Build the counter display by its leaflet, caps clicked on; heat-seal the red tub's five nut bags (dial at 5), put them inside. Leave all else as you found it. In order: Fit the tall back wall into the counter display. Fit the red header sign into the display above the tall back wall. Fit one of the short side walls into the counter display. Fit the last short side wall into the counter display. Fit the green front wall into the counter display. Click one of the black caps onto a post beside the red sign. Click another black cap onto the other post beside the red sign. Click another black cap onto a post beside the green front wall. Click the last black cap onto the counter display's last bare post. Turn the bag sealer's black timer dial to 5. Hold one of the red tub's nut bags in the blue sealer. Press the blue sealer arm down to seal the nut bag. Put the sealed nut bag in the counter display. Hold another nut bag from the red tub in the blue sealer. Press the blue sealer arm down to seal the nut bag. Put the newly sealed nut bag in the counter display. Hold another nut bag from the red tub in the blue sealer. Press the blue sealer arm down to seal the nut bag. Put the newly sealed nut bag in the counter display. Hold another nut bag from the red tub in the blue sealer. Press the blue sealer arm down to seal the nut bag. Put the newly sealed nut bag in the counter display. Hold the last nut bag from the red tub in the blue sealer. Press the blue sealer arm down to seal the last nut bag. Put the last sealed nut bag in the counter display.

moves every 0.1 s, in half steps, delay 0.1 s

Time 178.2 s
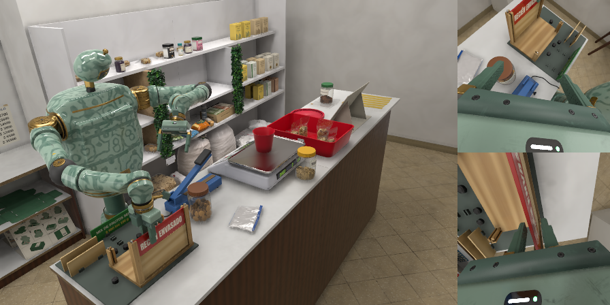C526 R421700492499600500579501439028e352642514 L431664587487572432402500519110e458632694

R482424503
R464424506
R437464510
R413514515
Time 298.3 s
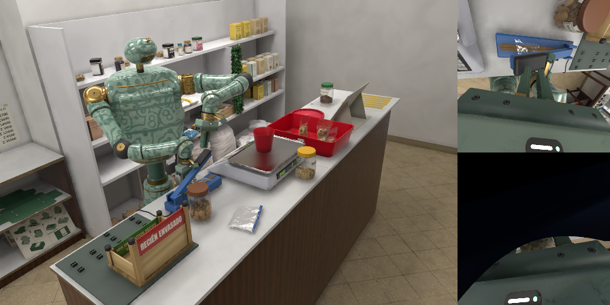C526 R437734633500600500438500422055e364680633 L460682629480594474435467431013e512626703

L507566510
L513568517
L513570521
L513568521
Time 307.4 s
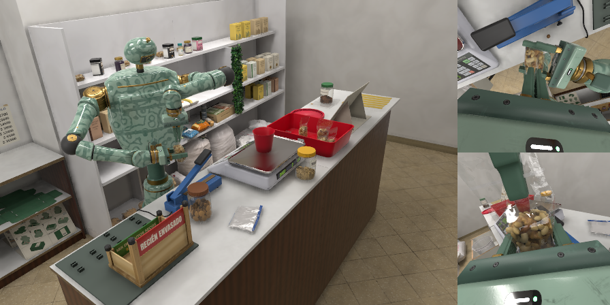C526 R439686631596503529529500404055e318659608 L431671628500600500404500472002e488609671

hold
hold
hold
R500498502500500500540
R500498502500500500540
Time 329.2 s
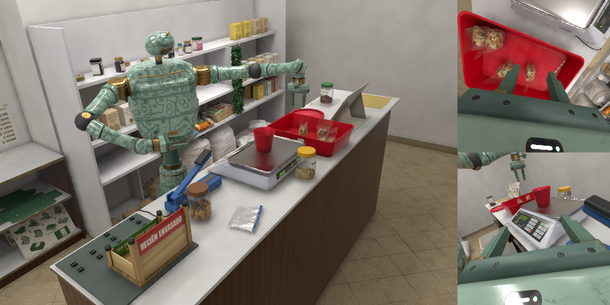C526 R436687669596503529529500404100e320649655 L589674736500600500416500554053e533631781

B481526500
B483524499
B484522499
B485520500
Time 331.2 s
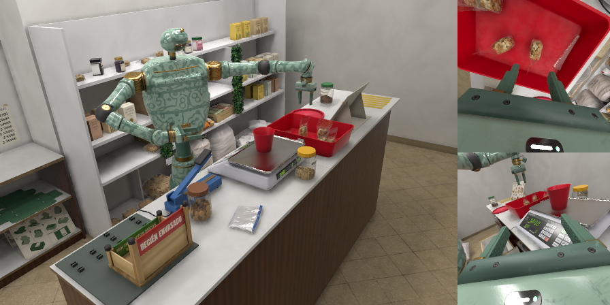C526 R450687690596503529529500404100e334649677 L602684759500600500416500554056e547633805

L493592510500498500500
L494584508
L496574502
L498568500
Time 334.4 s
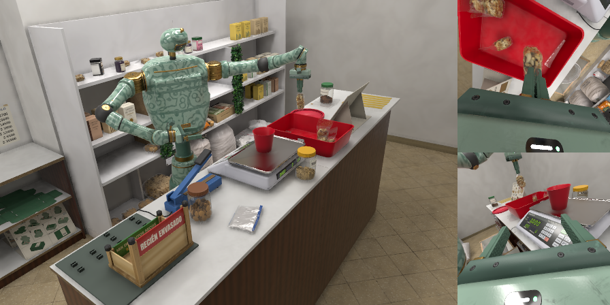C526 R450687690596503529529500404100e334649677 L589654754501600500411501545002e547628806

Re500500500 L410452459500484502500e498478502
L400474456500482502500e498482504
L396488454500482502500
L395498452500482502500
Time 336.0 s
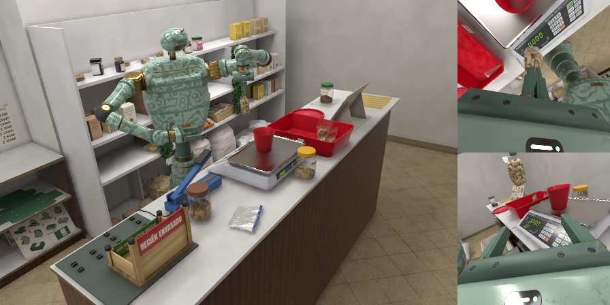C526 R450687690596503529529500404100e334649677 L507649716501600500400501498002e543612775

L394500454500484502500
L394500454500482502500
L395500452498482502500
L394500454498482502500
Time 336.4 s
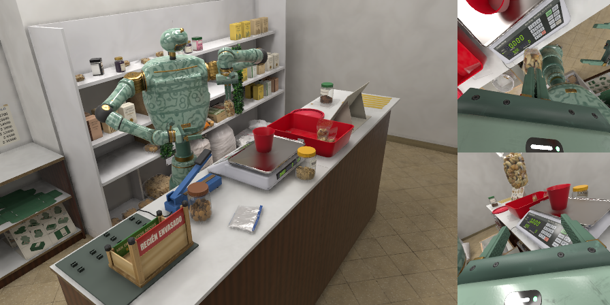C526 R450687690596503529529500404100e334649677 L485649706501600500401501486002e533606758

L398500456498484502500e438484422
L416500463500486502500
L437500474500490502500
L465500486
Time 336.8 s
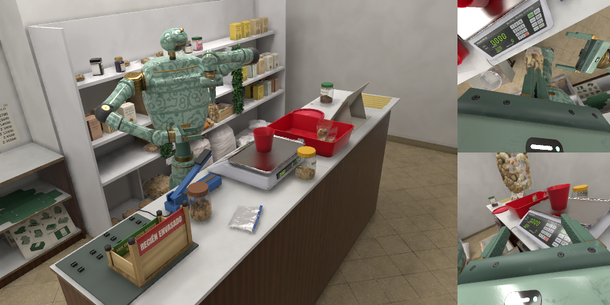C526 R450687690596503529529500404100e334649677 L468649698501600501403501476002e522602745

hold
hold
L500498502
hold
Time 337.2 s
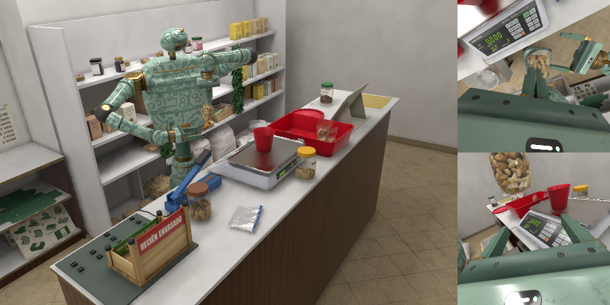C526 R450687690596503529529500404100e334649677 L467649697500600500403500476002e521602744

hold
B502498500
B505495500
B508492500
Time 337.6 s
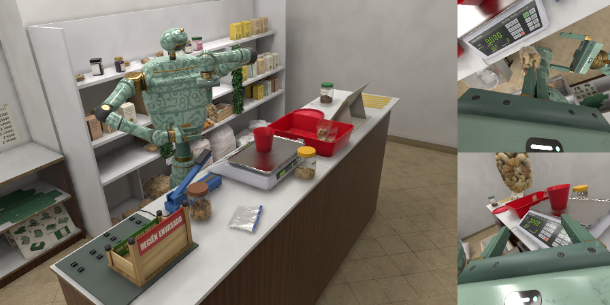C526 R450687690596503529529500404100e333649676 L466649697500600500403500476002e521602743

B511489500
B514485500
B517482501
B520479501
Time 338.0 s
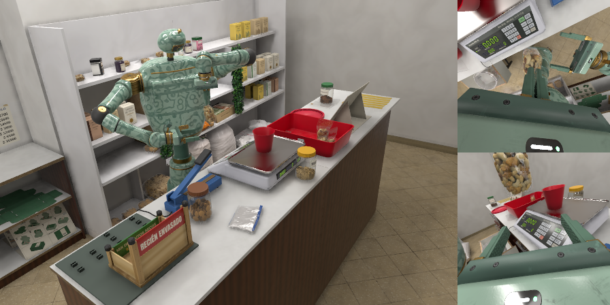C526 R446687682596503529529500404100e330649668 L463649689500600500403500475002e517602735

B523477500
B525475500
B526473500
B527472501
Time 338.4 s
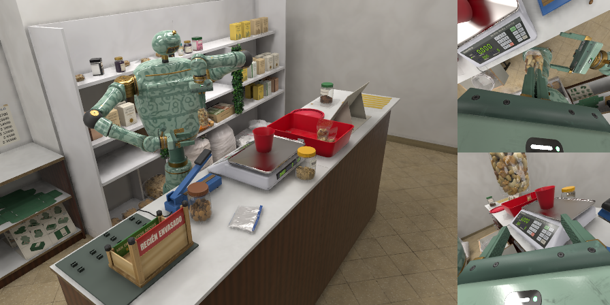C526 R440687668596503529529500404100e324649655 L457649675500600500403500475002e511602722

B528471501
B529470500
B530470500
B529470501
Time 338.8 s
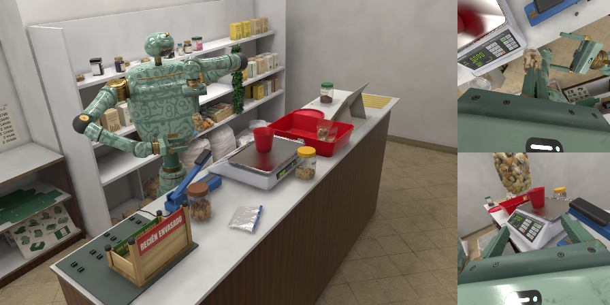C526 R433687650596503529529500404100e317649639 L449649657500600500403500475002e504602706

B528471501
B528472500
B526473500
B524475501
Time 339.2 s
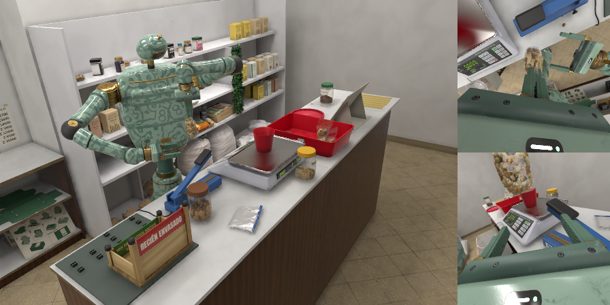C526 R427687637596503529529500404100e311649623 L444649644500600500403500475002e498602691

B523477501
B520480500
B517482500
B515485500
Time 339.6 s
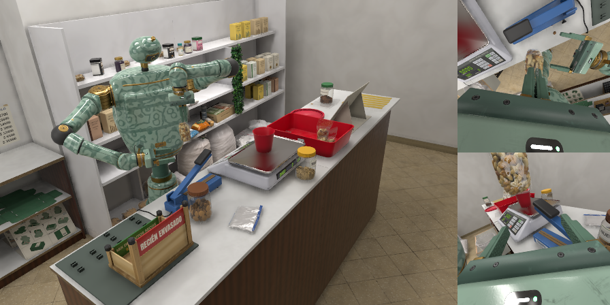C526 R422687626595503530530500404100e306649612 L439649633500600500403500475002e493602680

B512488500
B508492500
B505495500
hold
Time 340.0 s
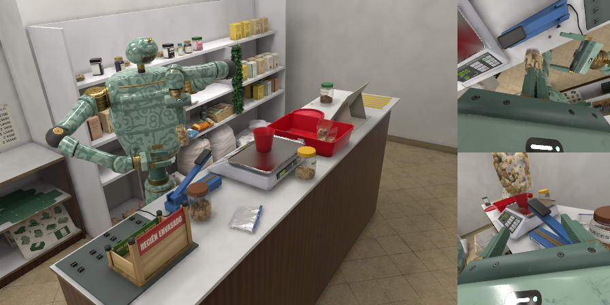C526 R420687621595503530530500404100e304649607 L437649627500600500403500475002e491602675

hold
hold
R494500506 L494524500500498500500
R489500509 L486552495
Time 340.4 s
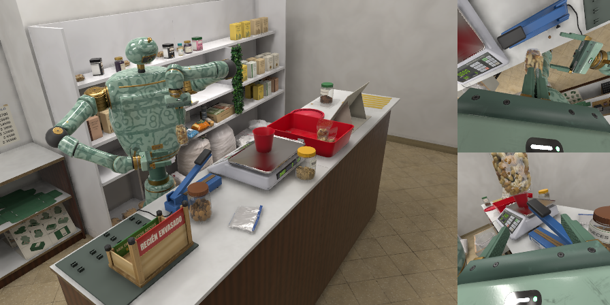C526 R420687621595503530530500404100e304649607 L436651628500600500403500474002e491603674

R492500508 L480576495500496500500
L480584495498494502500
L484574497
R500498502 L488552499500498502500
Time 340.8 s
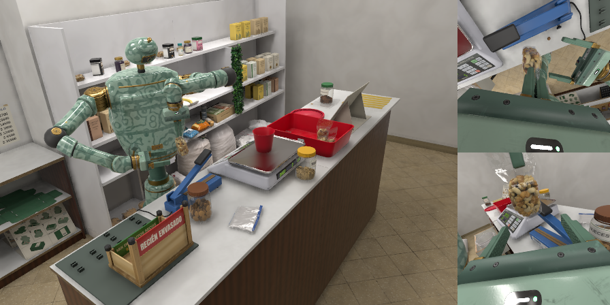C526 R419687622595503529529500404100e303650607 L433667626500600500404500471002e490612669

L492526500
hold
hold
hold
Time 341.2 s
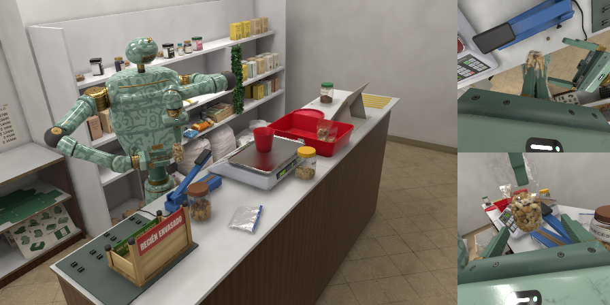C526 R419687622595503530530500404100e302649607 L432671626500600500404500471002e490614668

hold
R500500502
hold
hold
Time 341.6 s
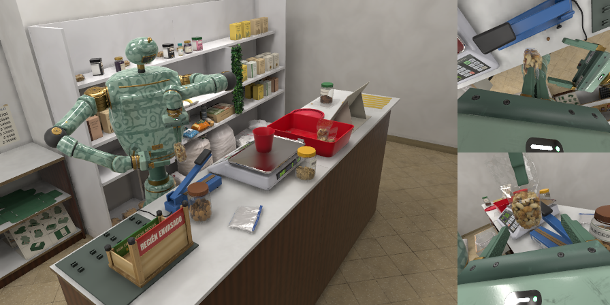C526 R419687622595503530530500404100e302650607 L432671626500600500404500471002e490614669

hold
hold
hold
hold
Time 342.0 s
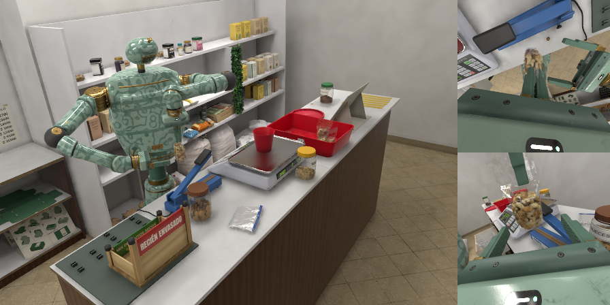C526 R419687622595503530530500404100e302650607 L432671626500600500404500471002e490614669

hold
hold
hold
hold
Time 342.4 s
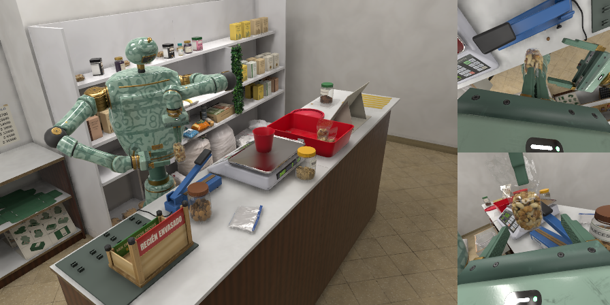C526 R419687622595503530530500404100e302650607 L432671626500600500404500471002e490614669

hold
hold
hold
R518498509
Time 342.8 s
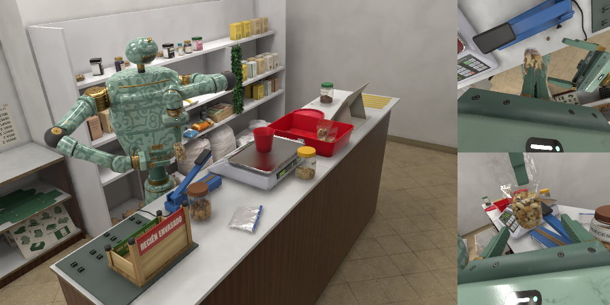C526 R419687622595503530530500404100e302650607 L432671626500600500404500471002e490614669

R537496518
R549496525
R553496527
R555496527
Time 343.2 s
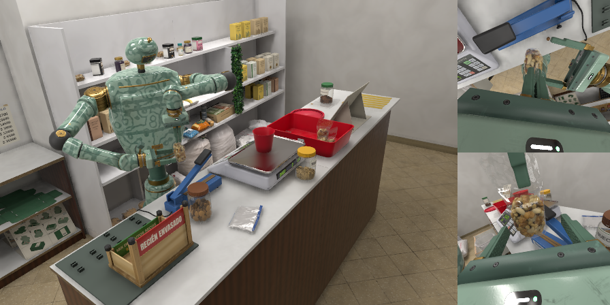C526 R428687627595503530530500405100e309654607 L432671626500600500404500471002e490614669

R553494527
R543496522
R533498518
R518498509
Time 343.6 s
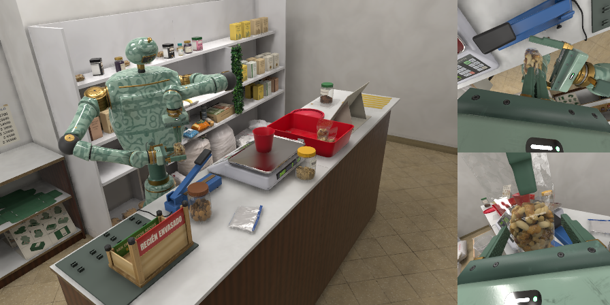C526 R438686631595503530530500405100e317659607 L432671626500600500404500471002e490614669

R506498504
hold
R500498502500500500460
R500500502500500500460
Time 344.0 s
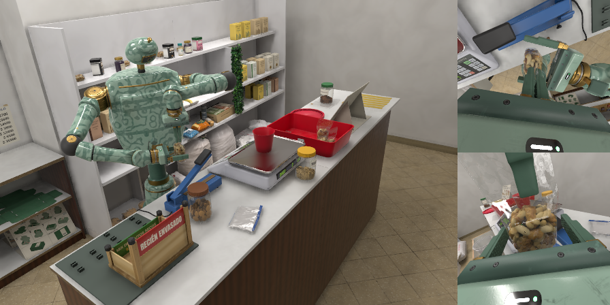C526 R438686632595503530530500404092e317660607 L432671626500600500404500471002e490614669

R500500502500500500463
hold
R498498500
hold
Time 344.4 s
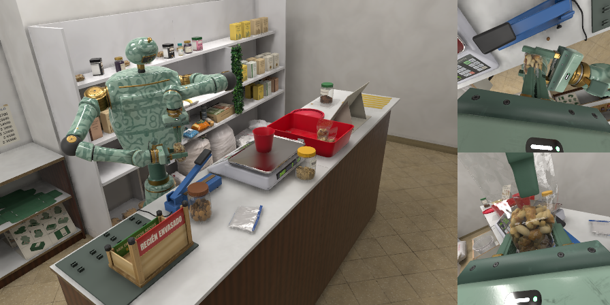C526 R438686632595503530530500404055e317660607 L432671626500600500404500471002e490614669

L500498502498500500538
hold
L500500502500500500500
hold
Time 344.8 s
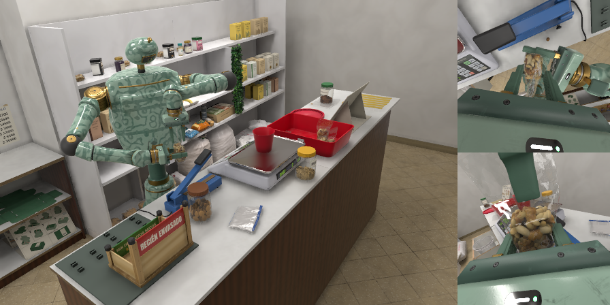C526 R438686632595503530530500404055e317660607 L432671626500600500404500471040e490614669

hold
L500498500
hold
hold
hold
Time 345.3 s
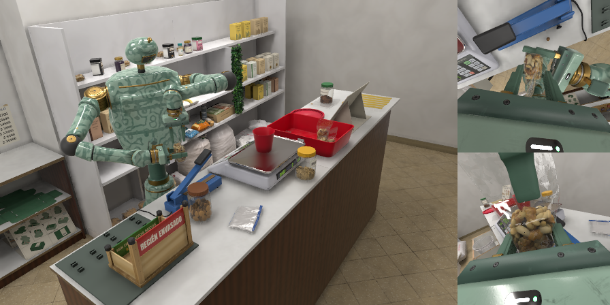C526 R438686632595503530530500404055e317660607 L432671626500600500404500471040e490614669

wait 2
L500470502e498488502
L500438502
L500412502
R500500502500502502500 L504408502500498500494
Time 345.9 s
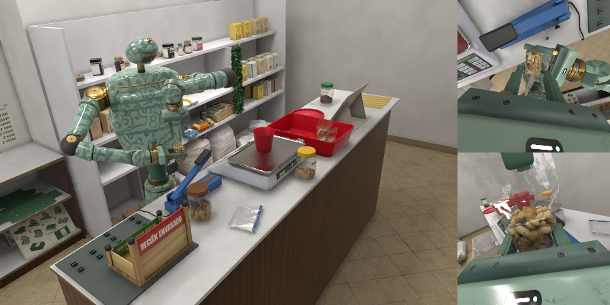C526 R438686632595503530530500404055e317660607 L432660626500600500404500471040e489608670

R498508504500506508500 L526446507496488506500
R494516504499512516500 L549496515491476512494
R494524508501518524500 L565530520489470515500
R491528510500520530500 L569542520487468517494
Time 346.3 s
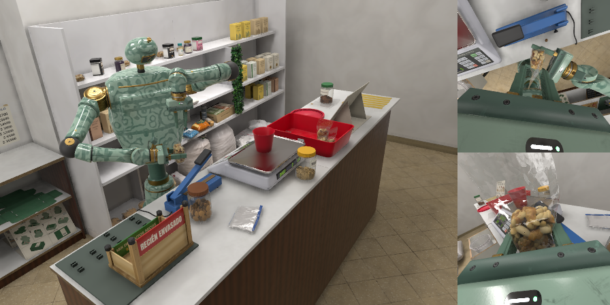C526 R437690633597516520520504402055e313667611 L443657629492599492411489455022e498607680

R485530509500522532500 L569544520487468517500e566560574
R484530505500524532500 L567544518489468515493e560558580
R484530505500524532500 L567544518489468515500e549554583
R486528505500524532500 L565546516489468515500e541550585
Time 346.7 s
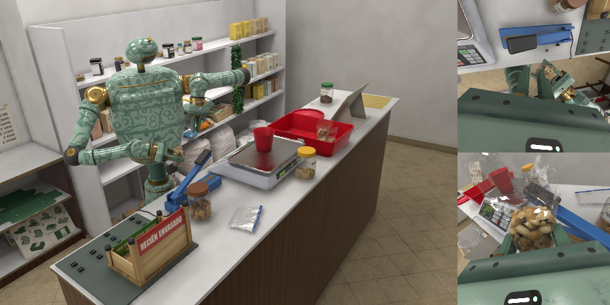C526 R434695634593536507505506400055e311681621 L455665632484597482424476439015e511619697

R486528507502524532500 L546558503489476513500e527552560
R486528507502524530500 L521568489493484510500
R486528505500522530500 L499564482496492504500
R486530505500522532500 L489550481498496500497
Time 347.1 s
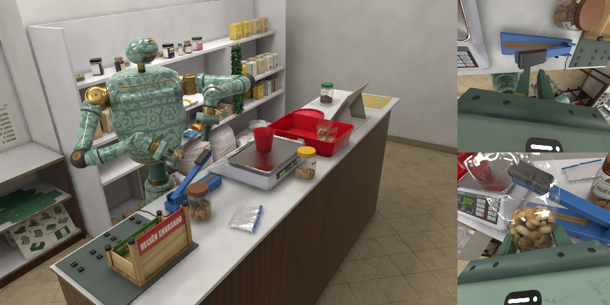C526 R431701635583556493487506401055e316686625 L461678631480595474435468431015e514629704

R488528507500522532500 L489526487
R489528511500522532500 L494508496500500500500
R489530513502522532500
R489532515504524532500
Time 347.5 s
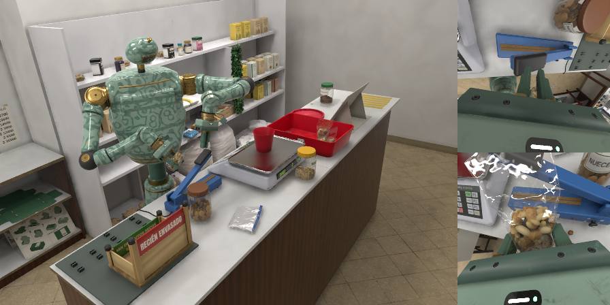C526 R429708637566573481470502405055e326689627 L460682630480595474435468431012e514630702

R491540518508524531500
R495546522512524529500
R501550524514522527500
R505548524514522527500
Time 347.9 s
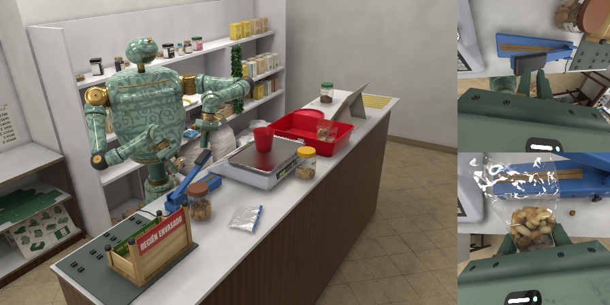C526 R428717641545586478454502411055e337693633 L460682630480595474435468431012e514630702

R507546522514524527500
R509542517514524527500
R524538499513518523500
R539534480511510517500
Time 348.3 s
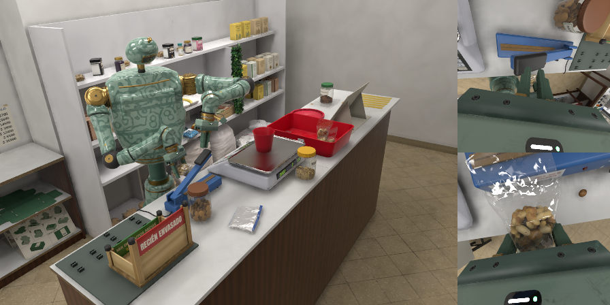C526 R431726644525595482440500420055e349695639 L460682630480595474435468431012e514630702

R544526464509504513500
R539520456511500513500
R518516465515500519500
R497514476519500523500
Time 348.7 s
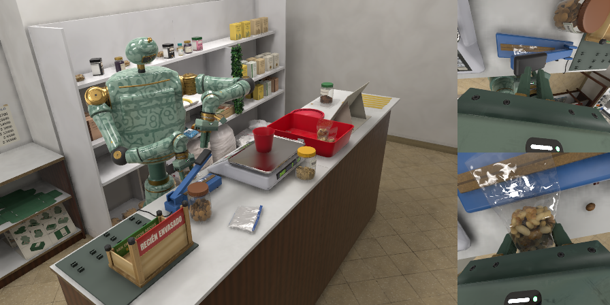C526 R438732636512599490438500421055e359690638 L460682630480595474435468431012e514630702

R489510485517500521500
R488508491513500517500
R494504496508500508500
hold
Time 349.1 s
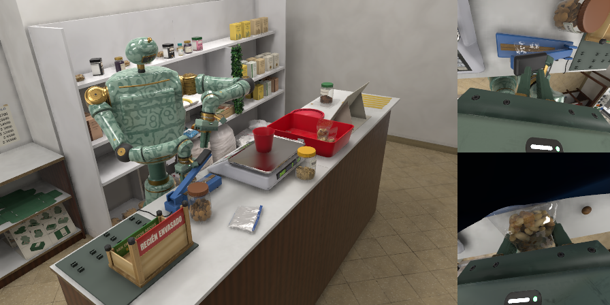C526 R436734634500600500439500421055e364686638 L460682630480595474435468431012e514630702

hold
R498498500
hold
hold
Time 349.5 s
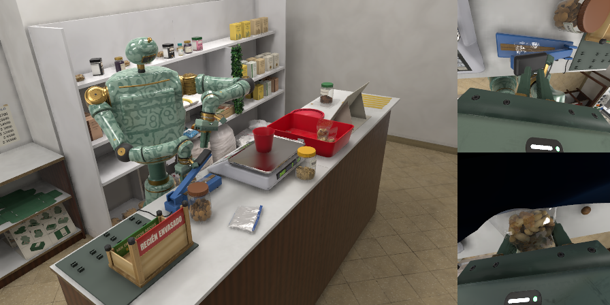C526 R436734634500600500439500421055e364687638 L460682630480595474435468431012e514630702

hold
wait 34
L502524502
L504552506
L509566513
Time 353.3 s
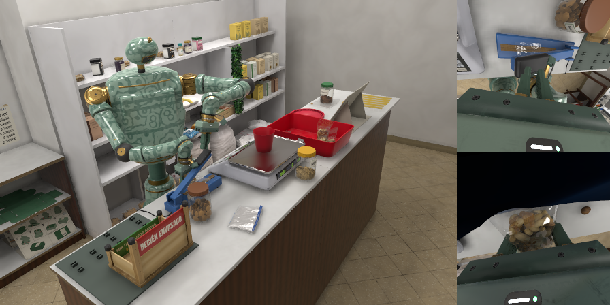C526 R436734634500600500439500421055e364687638 L460687630480595474435468431012e514633702

L513568517
L515570519
L513570519
L511566517
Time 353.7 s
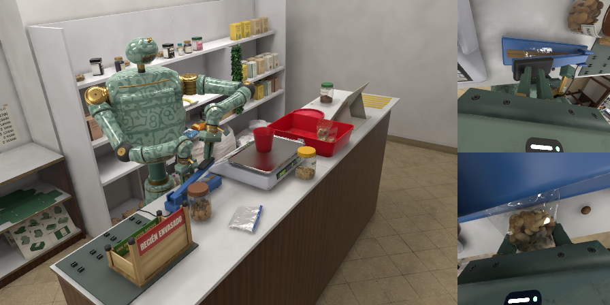C526 R436734634500600500439500421055e364687638 L463703634480595474435467431012e515640707

L507560512
L505554510
L504546508
L504528506
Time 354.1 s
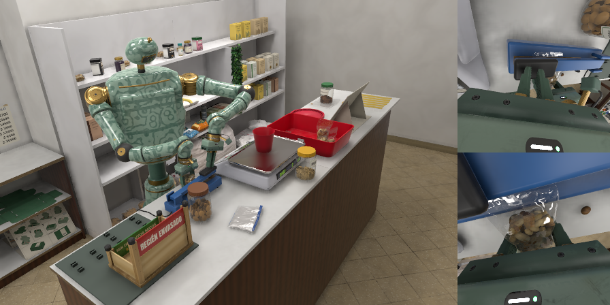C526 R436734634500600500439500421055e364687638 L465713636480594474435467431012e514645709

hold
hold
hold
hold
hold
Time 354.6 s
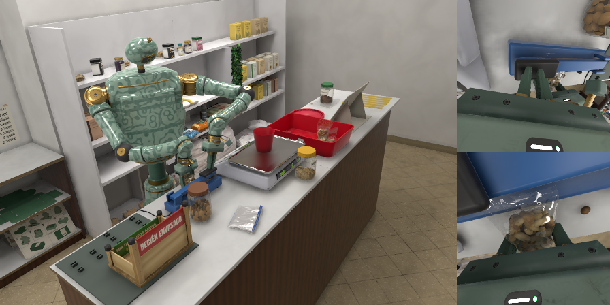C526 R436734634500600500439500421055e364687638 L465713636480594474435467431011e514645709

hold
hold
hold
hold
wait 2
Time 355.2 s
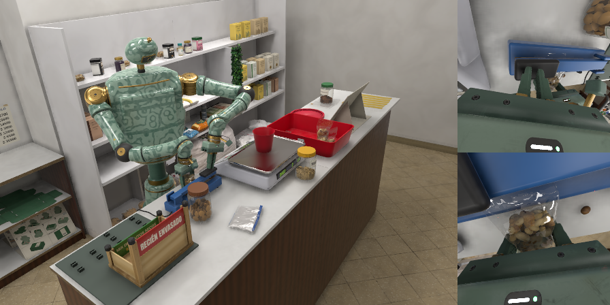C526 R436734634500600500439500421055e364687638 L465713636480594474435467431011e514645709

hold
hold
hold
L500508502
